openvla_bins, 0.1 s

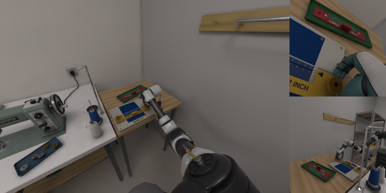R 13 71 828, 0 82 58, -38 -53 75, 40, tips 15 19 124, 24 74 125, 6 74 125, -10 40 61, -22 40 56. Base. Head -38 35. Camera 566, 0 -82 -58

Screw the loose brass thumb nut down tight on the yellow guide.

127 127 129 128 128 128 106 128 128 128 128 128 128 128 128 128 128 128 128 128 128 128 128 128 128 128 128
